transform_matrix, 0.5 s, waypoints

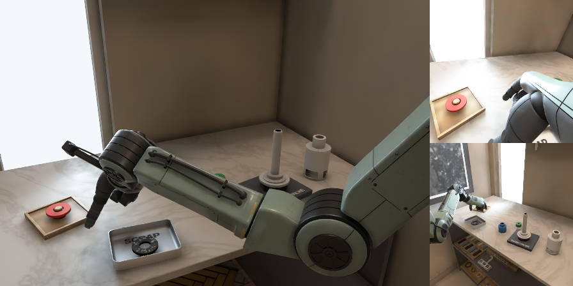R 627 428 72, 27 40 -88, 81 -59 -1, 65, tips 20 -1 149, 19 114 150, 8 52 90, -13 49 79. Base. Camera -132 484 550, 84 -35 -41, -38 -92 1
matrix: 0.522 0.808 0.273 0.627 0.705 -0.589 0.395 0.428 0.480 -0.014 -0.877 0.072; gripper: 0.065; thumb: 0.020 -0.001 0.149; index: 0.019 0.114 0.150; middle: 0.008 0.052 0.090; ring: -0.013 0.049 0.079
base: 0.000 0.000 0.000

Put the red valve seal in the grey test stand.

matrix: 0.362 0.900 0.243 0.705 0.741 -0.436 0.510 0.488 0.565 -0.004 -0.825 0.079; gripper: 0.069; thumb: 0.020 -0.003 0.149; index: 0.020 0.116 0.150; middle: 0.008 0.052 0.089
